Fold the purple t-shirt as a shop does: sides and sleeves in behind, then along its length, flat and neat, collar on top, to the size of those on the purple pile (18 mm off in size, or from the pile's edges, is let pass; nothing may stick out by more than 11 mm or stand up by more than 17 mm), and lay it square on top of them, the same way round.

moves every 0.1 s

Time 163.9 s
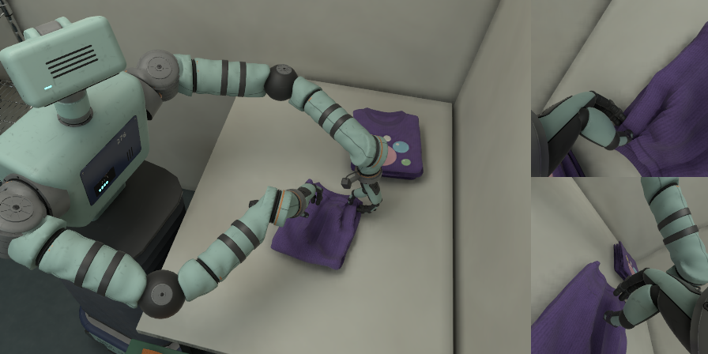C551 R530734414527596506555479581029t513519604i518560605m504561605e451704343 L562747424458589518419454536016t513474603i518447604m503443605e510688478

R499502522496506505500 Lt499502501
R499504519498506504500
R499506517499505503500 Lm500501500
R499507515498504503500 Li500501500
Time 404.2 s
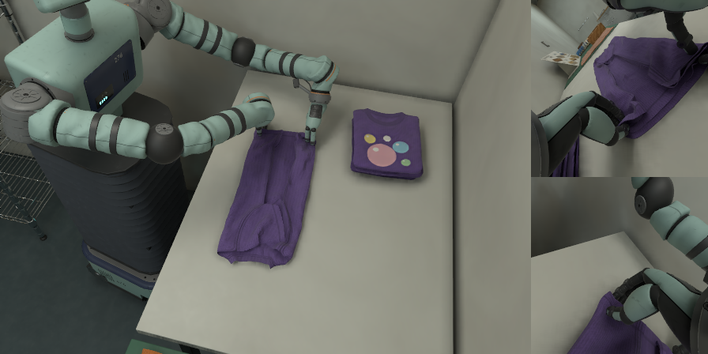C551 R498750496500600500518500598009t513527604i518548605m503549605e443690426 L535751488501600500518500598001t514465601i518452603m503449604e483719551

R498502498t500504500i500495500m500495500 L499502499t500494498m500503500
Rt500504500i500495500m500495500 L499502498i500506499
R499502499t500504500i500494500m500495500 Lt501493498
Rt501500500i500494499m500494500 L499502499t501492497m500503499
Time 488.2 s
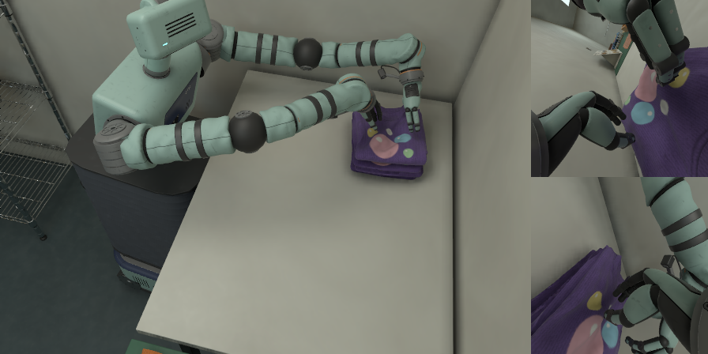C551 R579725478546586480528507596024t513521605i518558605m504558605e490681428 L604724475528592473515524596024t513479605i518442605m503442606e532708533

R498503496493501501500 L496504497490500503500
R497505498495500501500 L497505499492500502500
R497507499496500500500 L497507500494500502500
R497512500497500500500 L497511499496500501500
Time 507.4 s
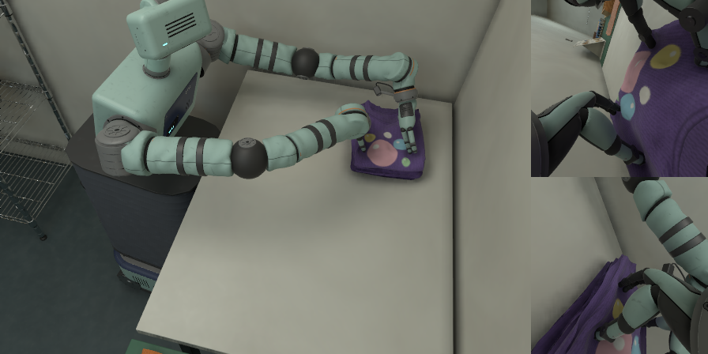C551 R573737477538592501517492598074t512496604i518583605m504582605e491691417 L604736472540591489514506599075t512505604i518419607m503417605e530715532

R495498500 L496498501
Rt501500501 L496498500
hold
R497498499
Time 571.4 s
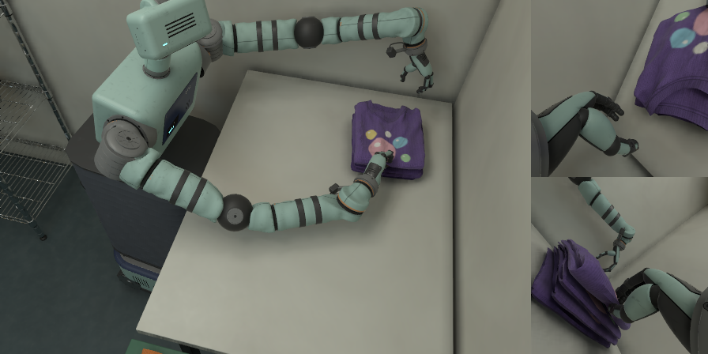C551 R584738453557560556530421554005t513532603i517549604m504550604e482729406 L611723517486597521418477552045t512490604i518432605m503432605e532695543

R497498496m500499500
R497499496t500502499
R497499496
R497498496
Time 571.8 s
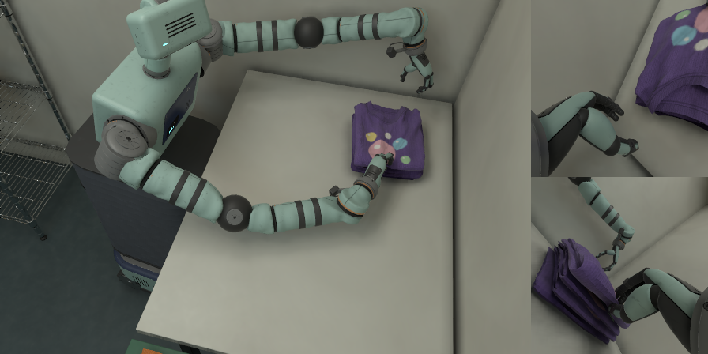C551 R584739451557560556530421554004t513532603i518548604m504549604e482729405 L611723517486597521418477552045t512490604i518432605m503432605e532695543

R497498497
R497498498
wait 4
R497497500
R498497501
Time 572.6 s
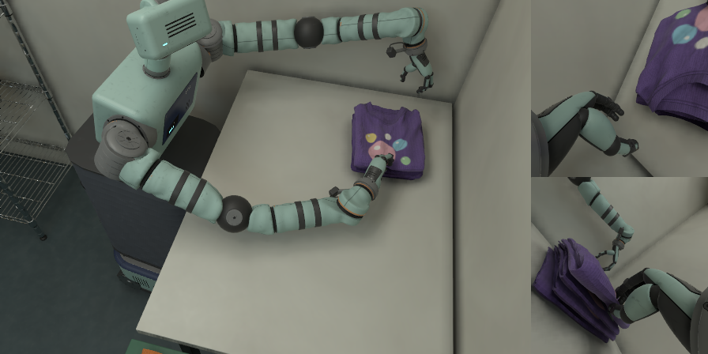C551 R584739451557560556530421554004t513532603i518548604m504549604e481729405 L611723517486597521418477552045t512490604i518432605m503432605e532695543

R498498502
R498497503
R498497503
R498498502
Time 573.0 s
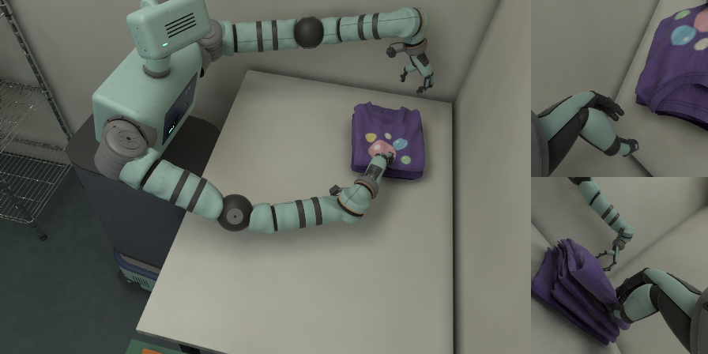C551 R584738452557560556530421554004t513532603i518548604m504549604e482728406 L611723517486597521418477552045t512490604i518432605m503432605e532695543

R498498501
hold
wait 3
Rt500498501i500502501m500502501
R498498499501501500500t500493502i500506501m500505501
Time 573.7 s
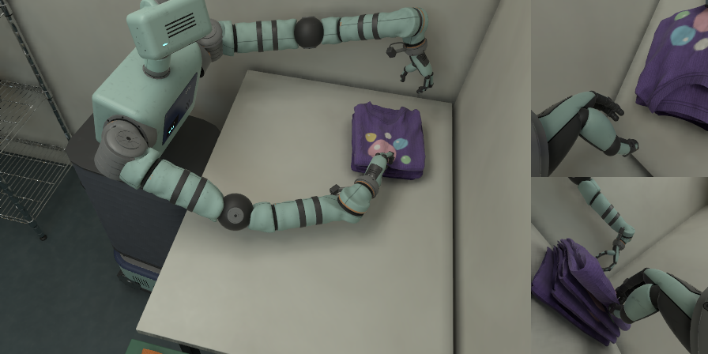C551 R585739452557560556530421554004t513532603i518548605m504549605e482728406 L611723517486597521418477552045t512490604i518432605m503432605e532695543

hold
R498497499501500499500t500491501i500508500m500507500
R498496499501500499500t500497500i500502500m500502500
R498496499t500494500i500506500m500506500
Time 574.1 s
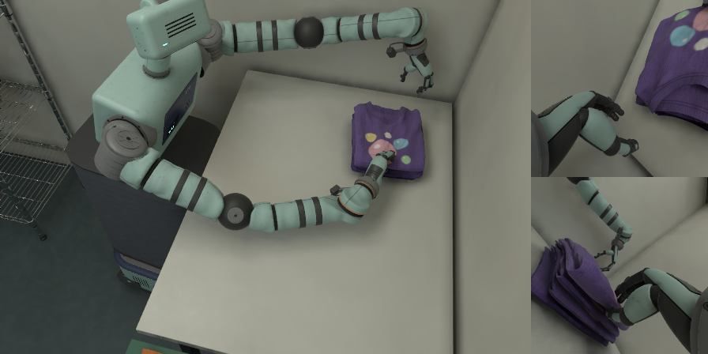C551 R585738452558559557530420553019t513524605i518555605m504555605e482728406 L611723517486597521418477552045t512490604i518432605m503432605e532695543

R498497498501500499500t500498500i500502500m500502500
R497496498t500494500i500506500m500506500
R497496497500501500500t500498500i500502500m500501500
R498496496499501501500t500494500i500506500m500506500
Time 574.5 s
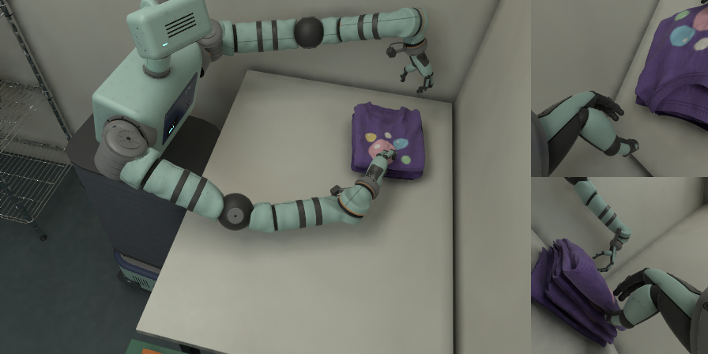C551 R585738451558558557530420552029t512519605i518560605m504560605e482729406 L611723517486597521418477552045t512490604i518432605m503432605e532695543

R498495495498500501500t500498500i500502500m500501500
R497494495t500493500i500506500m500506500
R497494495t500498500i500501500m500501500
R497493494499500501500t500494500i500505500m500506500
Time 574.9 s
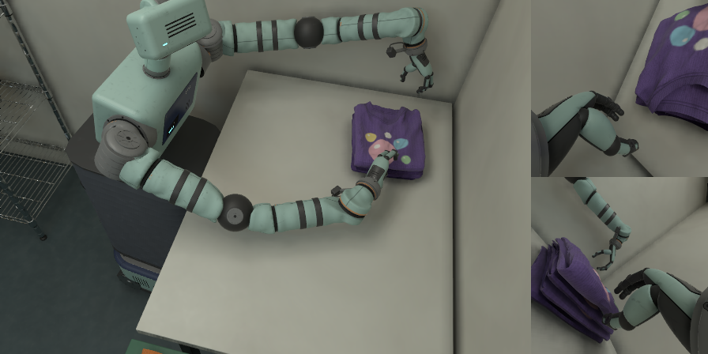C551 R585736449558560556530421553038t512514605i518565605m504565605e482727405 L611723517486597521418477552045t512490604i518432605m503432605e532695543

R496493494t500498500i500501500m500502500
R496493494t500495500i500505500m500505500
R497493494t501498500i500502500m500501500
R497492495t501496500i500504500m500504500
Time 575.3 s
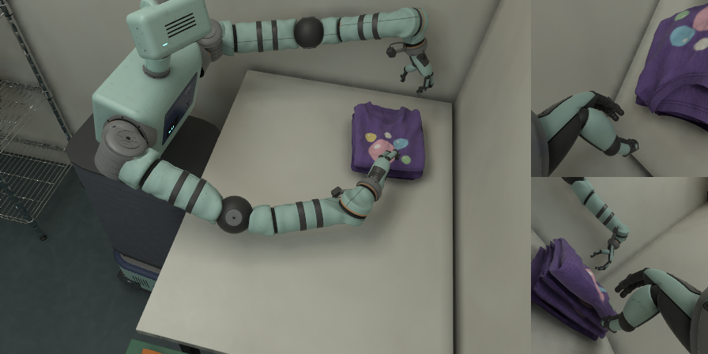C551 R585734446557561555531422554046t512510605i518569605m504569605e482726402 L611723517486597521418477552045t512490604i518432605m503432605e532695543

R497492495t500498500i500502500m500502500
R496491495t500497500i500503500m500503500
R496491495
R497493495t500497500i499502500m500502500
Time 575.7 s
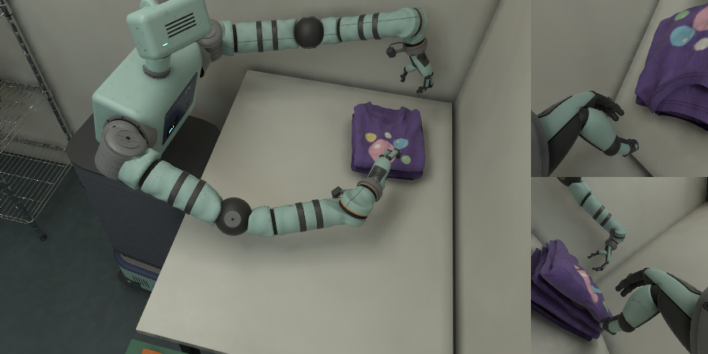C551 R585731444557561555531422554051t513507605i518572605m504572605e481725400 L611723517486597521418477552045t512490604i518432605m503432605e532695543

R497493496t500498500
R497495497i500501500
R497497499
hold
hold
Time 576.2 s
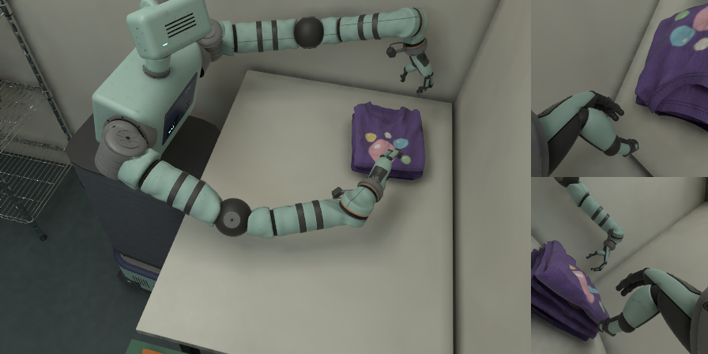C551 R584730443557561555531422554054t513506605i518573605m504573605e481724400 L611723517486597521418477552045t512490604i518432605m503432605e532695543

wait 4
R498498500
hold
hold
R496495499t500499500i500501500m500501500 L496496499i500499500m500499500
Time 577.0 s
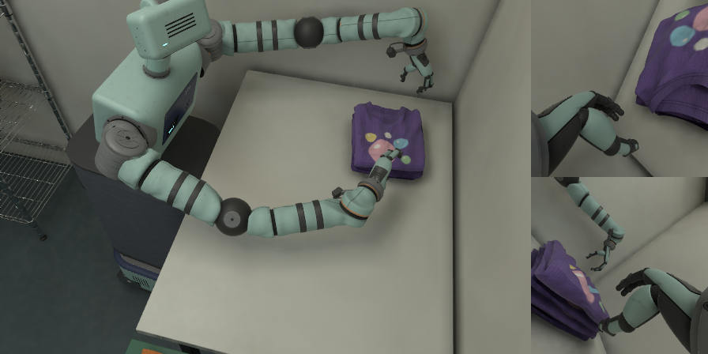C551 R584730443557561555531422554054t513506605i518573605m504573605e481724400 L611723517486597521418477552045t512490604i518432605m503432605e532695543

R495492497t500498500i500502500m500502500 L496493498t500502500i500498500m500498500
R495489495m500502500 L495490498m500498500
R495487494t500497500i500503500m500503500 L494489498i500498500m500498500
R494485494 L494488497t500503500i500497500m500497500
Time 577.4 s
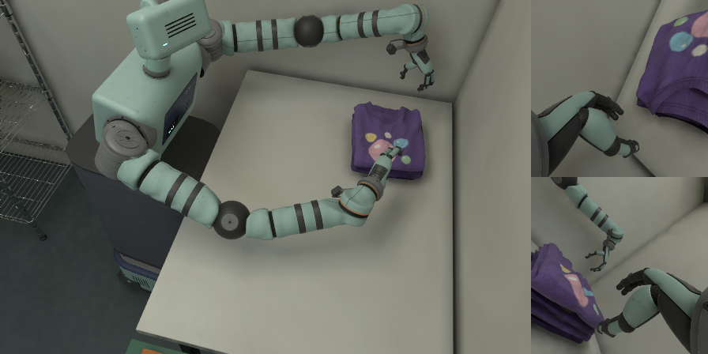C551 R583726441557561555531422554059t513503605i518575605m504575605e481723397 L610719516486597521418477552049t512491604i518430605m503430605e532694543

R493483494t500497500i500503500m500503500 L494487497
R493482493t500497500m500503500 L494485497t500504500i500496500m500496500
R493482492t500497500i500503500m500503500 L494484497t500502500i500498500m500498500
R493481491t500497500i500503500m500503500 L493484496t500504500i500496500m500496500
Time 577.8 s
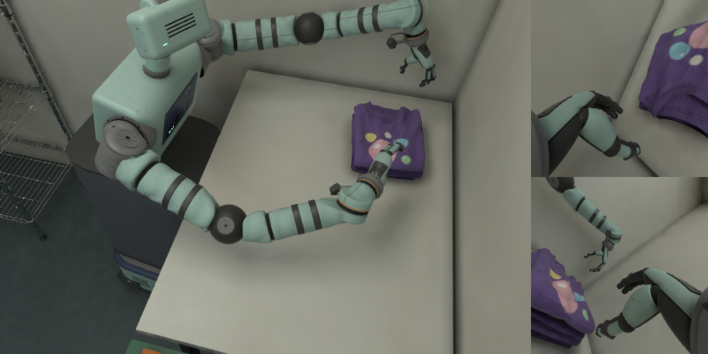C551 R582720438557561555531422554065t513500605i518578605m503578605e479720393 L609714515486597521418477552055t512495604i518427605m503426605e532691542

R493480492t500497500i500503500m500503500e500494497 L493485496t500502500i500498500m500498500
R493481492t500497500i500503500m500503500 L493485497t500505500i500495500m500495500
R493481492t500497500i500503500m500503500 L493485497t500502500i500499500m500498500
R494482493m500503500 L493486497t500505500i500496500m500495500
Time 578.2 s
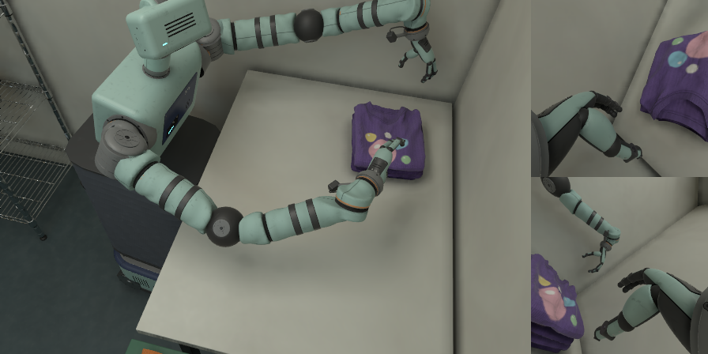C551 R579711434557561555531422554074t512496605i518583605m503582605e478718389 L607708513486597521418477552063t512498604i518423605m503422605e532688541

R494483494t500497500i500503500m500503500 L494486497t500502500i500498500m500498500
R494485494 L495487497t500505500i500496500m500496500
R495487494m500502500 L494489498t500502500m500498500
R495488495 L495491498t501503500i499497500m500497500
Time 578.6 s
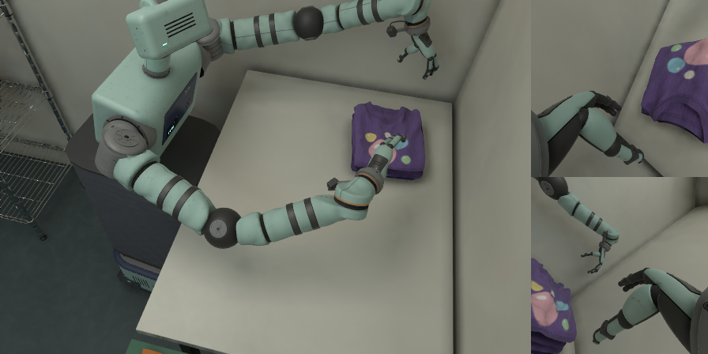C551 R578705431557561555531422554079t512494604i518585605m503585605e477715387 L606703512486597521418477552072t512503604i518419605m503419605e531685539

R496490497 L496493499
R497494499 L496495500i500499500
hold
hold
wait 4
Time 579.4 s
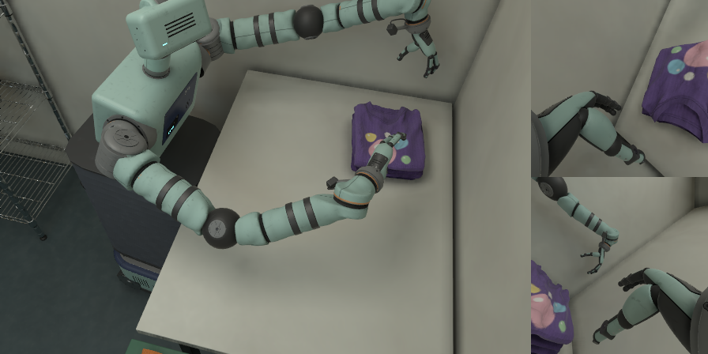C551 R577704431557561555531422554079t512493604i518585605m503585605e477714386 L606702512486597521418477552074t513504604i518417605m503417605e531683538

L496500501
hold
L497499500
hold
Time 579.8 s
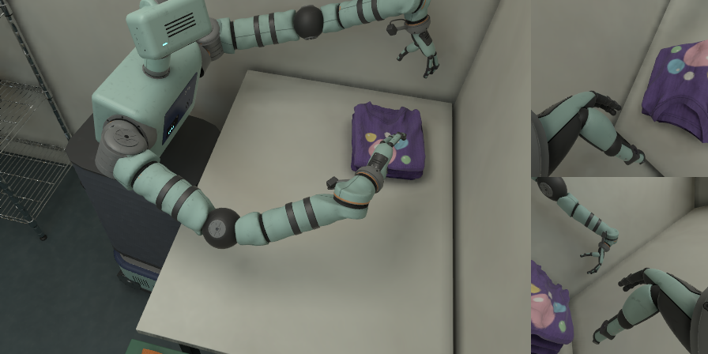C551 R577704431557561555531422554079t512493604i518585605m503585605e477714386 L606702512486597521418477552074t513504604i518417605m503417605e531684538

hold
hold
hold
hold
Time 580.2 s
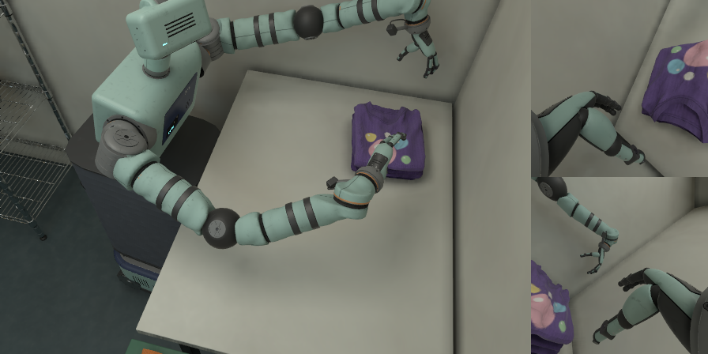C551 R577704431557561555531422554079t512493604i518585605m503585605e477714386 L606702512486597521418477552074t513504604i518417605m503417605e531684538

hold
hold
hold
hold
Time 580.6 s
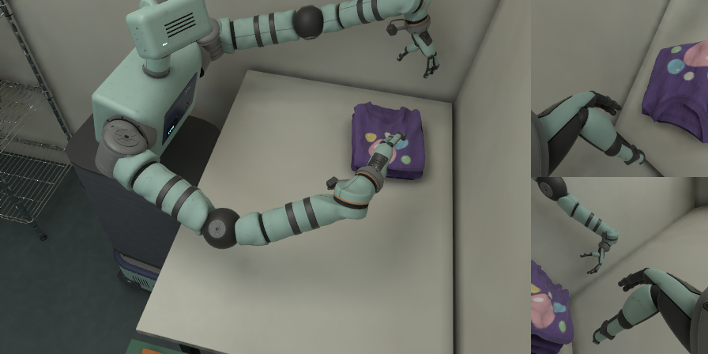C551 R577704431557561555531422554079t512493604i518585605m503585605e477714386 L606702512486597521418477552074t513504604i518417605m503417605e531684538

done
